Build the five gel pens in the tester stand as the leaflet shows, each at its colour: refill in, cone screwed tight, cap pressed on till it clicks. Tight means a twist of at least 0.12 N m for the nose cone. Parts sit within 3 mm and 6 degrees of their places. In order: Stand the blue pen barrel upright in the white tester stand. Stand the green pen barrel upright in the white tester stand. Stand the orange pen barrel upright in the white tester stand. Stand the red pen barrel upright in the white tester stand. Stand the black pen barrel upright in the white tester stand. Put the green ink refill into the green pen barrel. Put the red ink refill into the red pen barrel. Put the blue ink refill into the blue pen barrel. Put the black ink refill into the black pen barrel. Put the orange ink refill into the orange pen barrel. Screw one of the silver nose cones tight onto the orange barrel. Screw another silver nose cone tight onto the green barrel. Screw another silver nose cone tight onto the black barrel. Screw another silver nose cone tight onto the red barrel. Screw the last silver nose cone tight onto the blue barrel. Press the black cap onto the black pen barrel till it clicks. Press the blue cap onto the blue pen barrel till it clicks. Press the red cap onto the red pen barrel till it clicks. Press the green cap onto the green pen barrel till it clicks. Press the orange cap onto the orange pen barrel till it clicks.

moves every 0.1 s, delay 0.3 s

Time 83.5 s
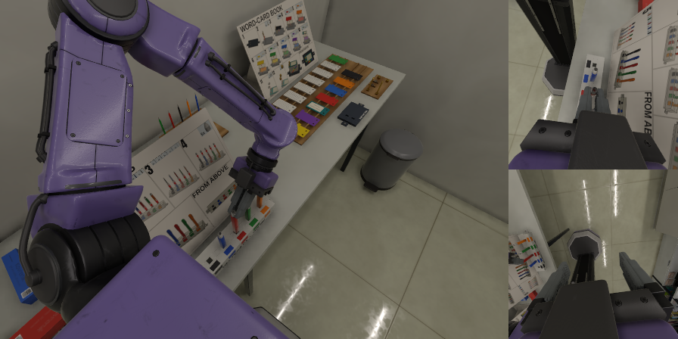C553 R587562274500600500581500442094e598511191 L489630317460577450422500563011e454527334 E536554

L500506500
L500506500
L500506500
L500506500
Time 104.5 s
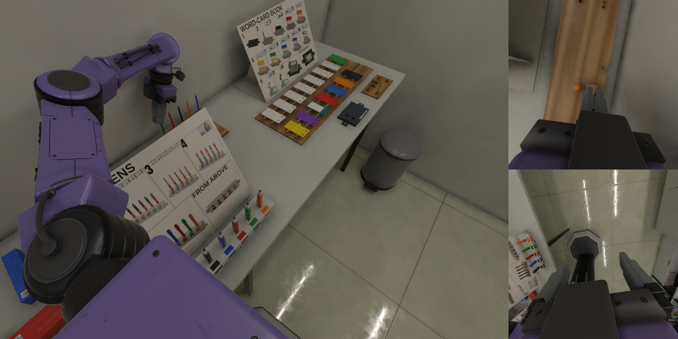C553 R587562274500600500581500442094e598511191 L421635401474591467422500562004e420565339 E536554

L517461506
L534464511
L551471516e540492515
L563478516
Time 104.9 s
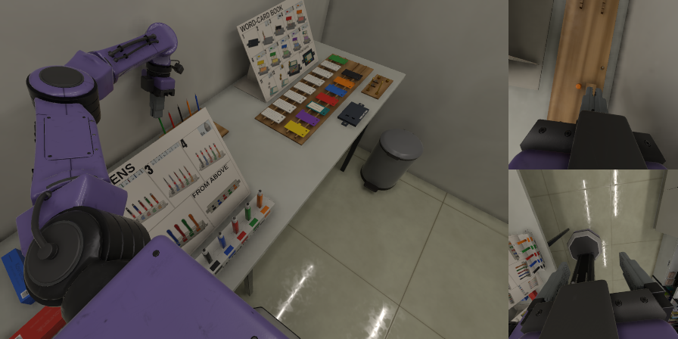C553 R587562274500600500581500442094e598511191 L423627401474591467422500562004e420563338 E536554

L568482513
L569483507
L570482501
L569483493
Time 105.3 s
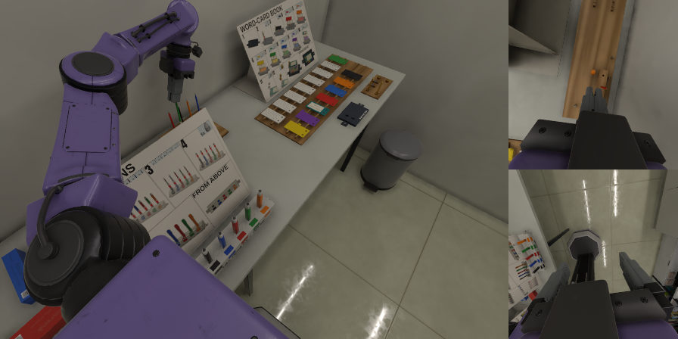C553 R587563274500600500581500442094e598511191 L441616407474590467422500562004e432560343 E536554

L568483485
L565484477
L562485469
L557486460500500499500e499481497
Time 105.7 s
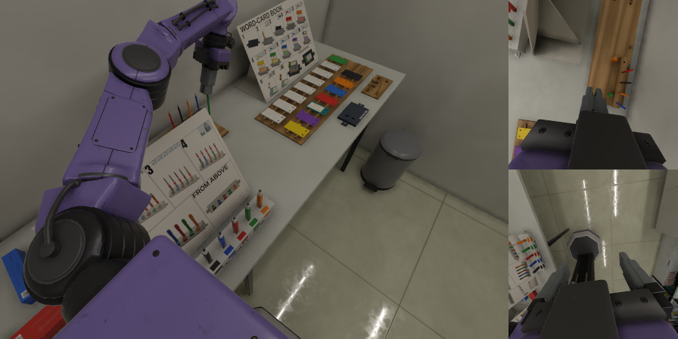C553 R587563274500600500581500442094e598511191 L466610407473591467422500562004e451558346 E536554

L552487452e492481496
L544488445
L536491439
L527493434
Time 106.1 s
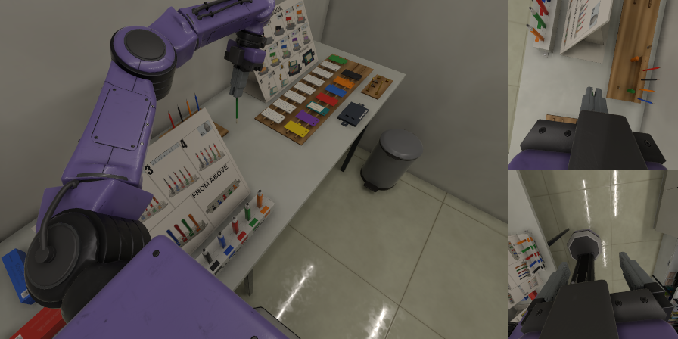C553 R587563274500600500581500442094e597511191 L489605395473591468422499563004e455551345 E536554

L519494431
L510496429
L503497428e472492493
L495499428e470496493
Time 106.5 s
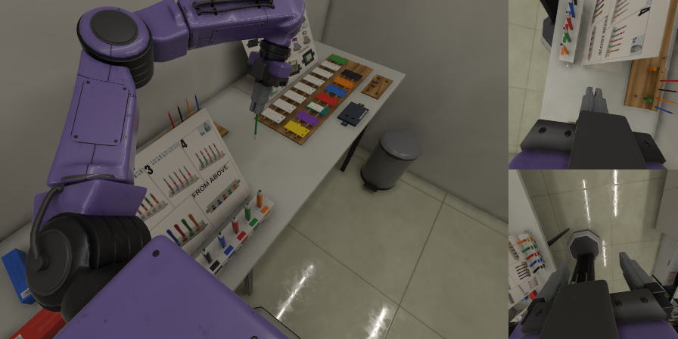C553 R587562274500600500581500442094e597511191 L502601373473591468422499563004e449544343 E536554

L489500430499500500500e471499493
L484501436
L482502444
L483504455
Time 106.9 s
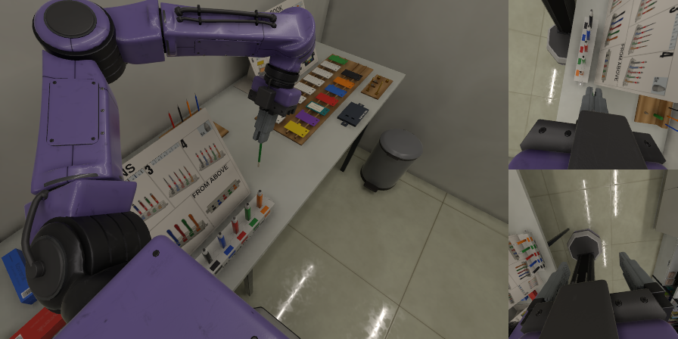C553 R587563274500600500581500442094e598511191 L503601347474591468422499563004e440540340 E536554

L486508468
L491508480
hold
hold
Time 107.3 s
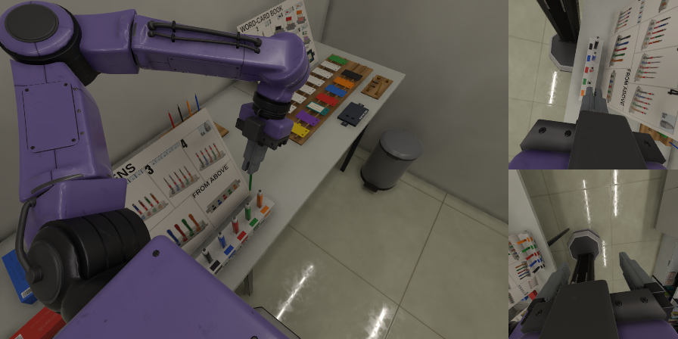C553 R587562274500600500581500442094e598511191 L497602328473591468422499563004e430540337 E536554

hold
hold
L499501500501500498500
L498504500502500496500
L498505500503500495500
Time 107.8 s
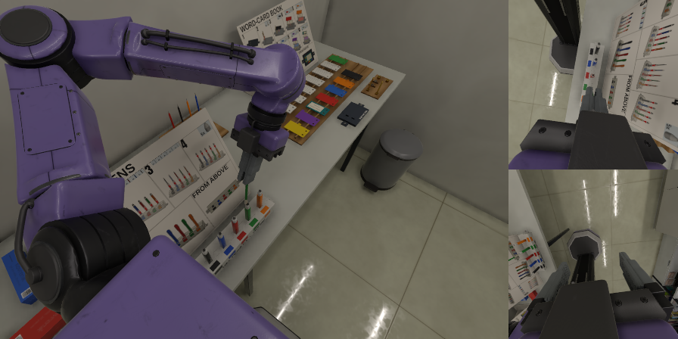C553 R587563274500600500581500442094e598511191 L496604324473591467422500563004e427541336 E536554

L499506500502501496500
L500506500
L500507500
L500507500
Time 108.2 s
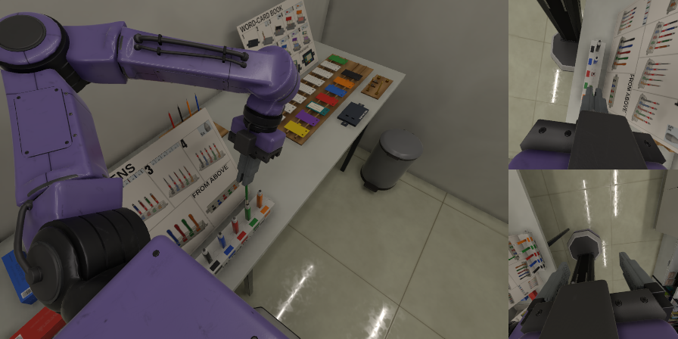C553 R587563274500600500581500442094e598511191 L495605324477593470422501563004e425543336 E536554

L500507500
L500505499
L500503500
L500501500
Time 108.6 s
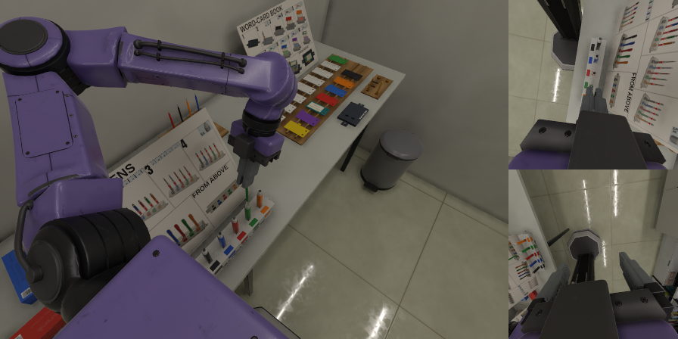C553 R587563274500600500581500442094e597511191 L495607324478593470423502563004e424544336 E536554

hold
hold
L500512500500499500500
L500524499
L500535499
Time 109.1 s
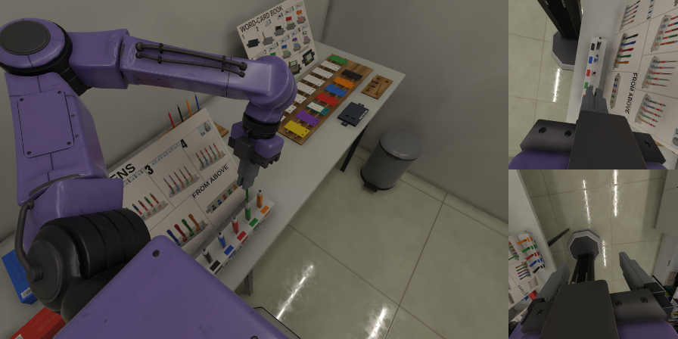C553 R587563274500600500581500442094e598511191 L495609324478593470423502563004e424545336 E536554

L500538500
L500537500e505518507
L499534500e505517506
L500527500
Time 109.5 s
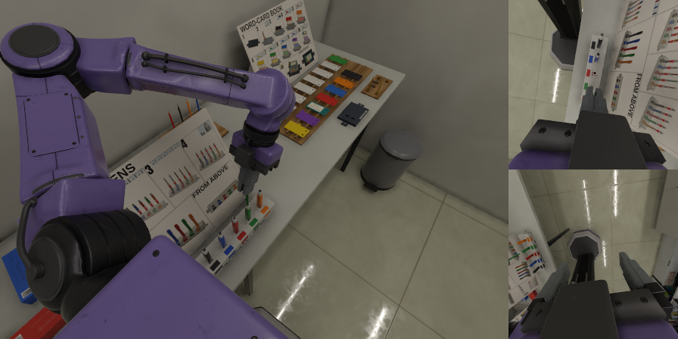C553 R587562274500600500581500442094e598511191 L495616324478593470422502563004e425547338 E536554

L500521500
L500512500
hold
hold
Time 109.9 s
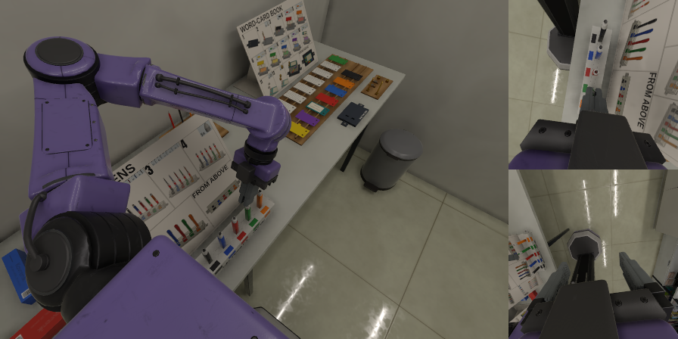C553 R587563274500600500581500442094e598511191 L495629324478593470422502563004e427553340 E536554

hold
L500500500500500500518
hold
hold
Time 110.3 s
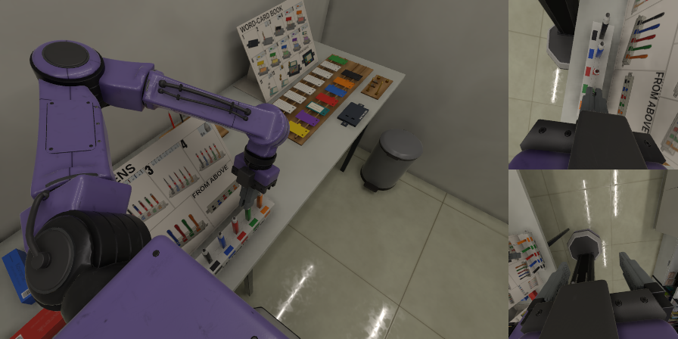C553 R587563274500600500581500442094e598511191 L495632324479593470422502563004e427554340 E536554

hold
L500497500
L500485501500499501500
L501472505501497501500
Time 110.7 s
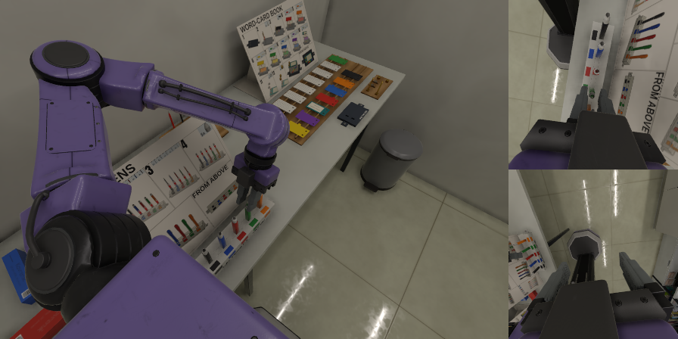C553 R587563274500600500581500442094e598511191 L495632324479593470422502563022e427554340 E536554

L504465524504489505500
L507465544507480509500
L505468560510472512500
L500471566512468513500
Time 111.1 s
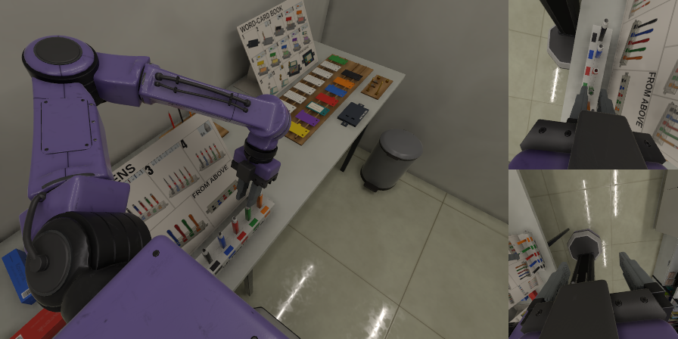C553 R587563274500600500581500442094e598511191 L495625325478593470420501560022e427552340 E536554

L492476567514466513500e513482497
L485479565515465513500e511486497
L479484562516465513500e510488498
L475488560516465513500e510489498
